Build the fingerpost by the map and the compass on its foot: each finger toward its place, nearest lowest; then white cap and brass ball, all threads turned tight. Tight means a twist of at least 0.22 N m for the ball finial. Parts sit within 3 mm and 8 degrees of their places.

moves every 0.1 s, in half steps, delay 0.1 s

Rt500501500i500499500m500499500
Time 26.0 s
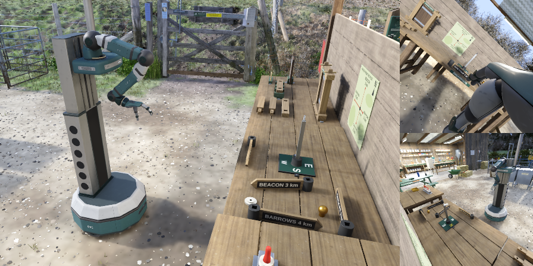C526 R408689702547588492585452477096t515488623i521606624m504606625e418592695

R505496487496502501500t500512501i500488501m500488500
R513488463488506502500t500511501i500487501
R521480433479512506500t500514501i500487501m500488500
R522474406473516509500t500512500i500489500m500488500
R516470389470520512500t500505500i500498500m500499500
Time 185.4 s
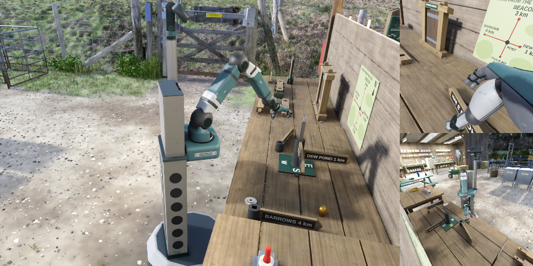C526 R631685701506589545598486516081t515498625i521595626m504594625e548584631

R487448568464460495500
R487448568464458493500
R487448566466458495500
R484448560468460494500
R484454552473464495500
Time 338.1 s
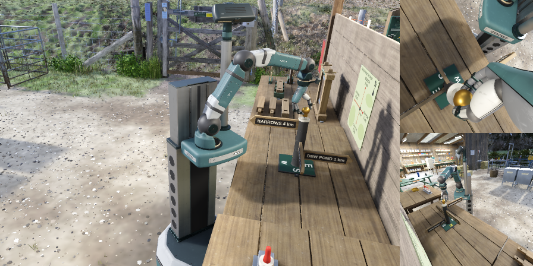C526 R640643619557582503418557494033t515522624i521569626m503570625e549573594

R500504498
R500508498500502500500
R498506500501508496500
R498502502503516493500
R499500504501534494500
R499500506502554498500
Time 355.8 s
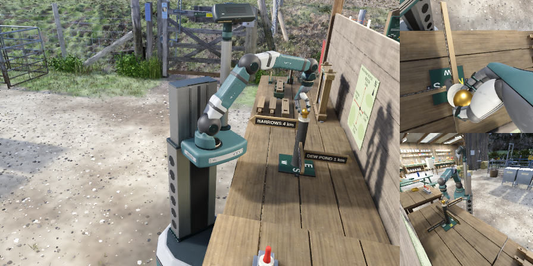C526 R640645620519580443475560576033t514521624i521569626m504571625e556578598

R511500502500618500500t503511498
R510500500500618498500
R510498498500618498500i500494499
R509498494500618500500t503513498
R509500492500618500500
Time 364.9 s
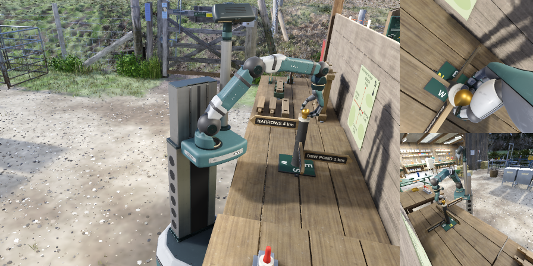C526 R641645620446580526572560466033t514523624i521570625m504571625e561580593

R492500491500618502500t503514497i499491498m500494499
R491500494500618502500t503516497
R489500496500618500500i499490498
R487500496500618500500i500490498
R486500501500618500500
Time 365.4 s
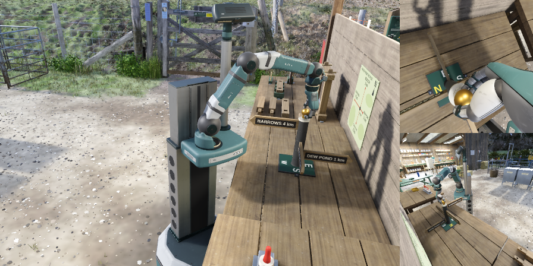C526 R641645619496580560506560420032t515523624i521570625m504572625e552574591

R486500503500616502500t502512497i500492498m501495499
R489500504500614500500t501509498i499494499
R491500506500592500500t501510498i499493499
R493500505500564500500t501509498i499494499m500496499
R496500503500534500500t501510498
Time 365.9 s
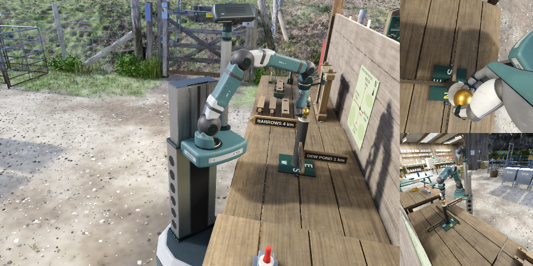C526 R641645619548580537437560451033t516523624i521570625m504572625e547571592

Rt500509498
Rt500510498
Rt500512497i500493498
Rt500509498i500494499
R500500500500498500500t500503500i500498500m500499500
R500500500500494500500t500499500i500501500m500501500
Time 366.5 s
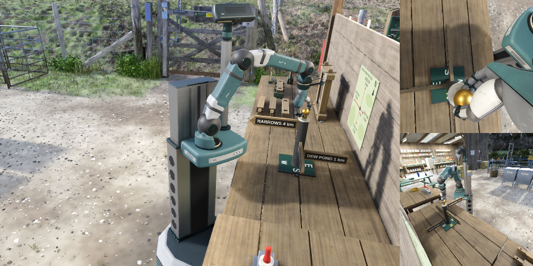C526 R640645619553580529430560461033t516523624i521570625m504571625e547571592

R500500500500488500500t500497500i500503500m500504500
R502500500500482500500t500495500i500505500m500506500
R504500497500466500500t499494500i500507500
R505500495500446500500t499496500i500504500
R507500495500418500500t499499500
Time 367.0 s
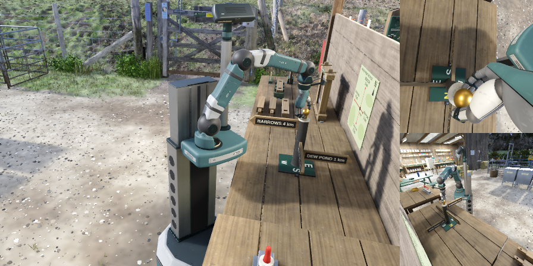C526 R641645619545580539439560448045t516517625i521577625m504577625e548572592

R510500498500396500500
R512500500500386500500
R513498502500384498500
R511500504500384498500
R509500506500384500500
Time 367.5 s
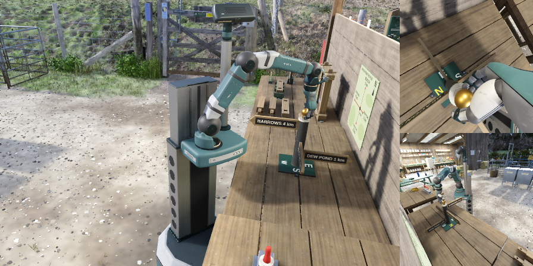C526 R642645620495580560507560420046t515516625i521577625m504577625e552574591

R508500509500384500500
R506500509500384500500
R502498512500384500500
R500500512500384500500
R498500513500382500500
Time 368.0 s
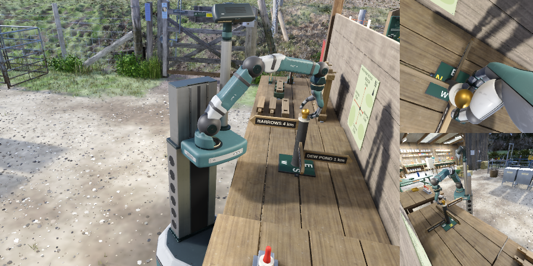C526 R641645621445580525572561466046t515516625i521577625m504577625e560579593

R496500511500384500500
R494500509500384500500
R491500508500384500500
R489498508500384500500
R489498506500384500500
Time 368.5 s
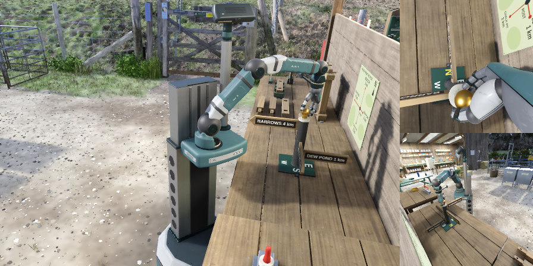C526 R640645621451580465565560546046t515516625i521577625m504577625e564583597

R488500502500384500500
R488500500500384500500
R487500496500384500500
R487500495500384500500
R490500492500384500500
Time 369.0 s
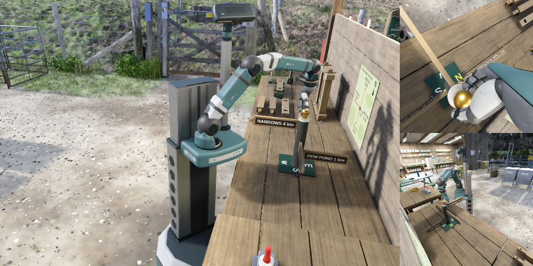C526 R639645621505580440493560580046t515516625i521577625m504577625e560580599

R492498491500388500500
R495498493500408500500
R495500495500436500500
R498500498500468500500
R500500500500490500500
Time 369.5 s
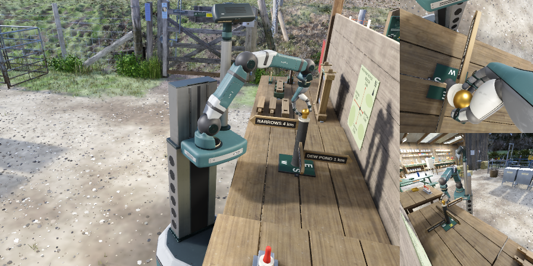C526 R639645620547580462439560551046t515516625i521577625m504577625e552575597

hold
hold
Rt500507500i500494500m500494500
Rt500512500i500488500m500488500
Rt500505500i500494500m500495500
Rt500507498i500499499m500502499
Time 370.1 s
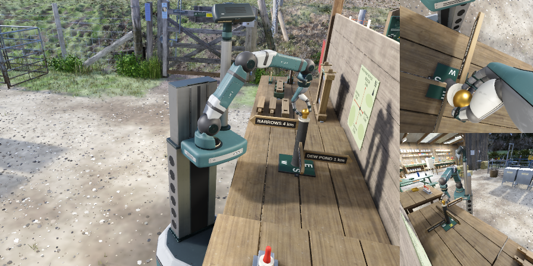C526 R639645620547580463438560550037t515520625i521572626m504572625e552575597

Rt501517495i499494497m500500498
Rt502528492i499487496m500495498
R498500500t502527492i499486496
Rt502528491i499484496m500492498
R498500502500502500500m501491498
R499500504500522500500
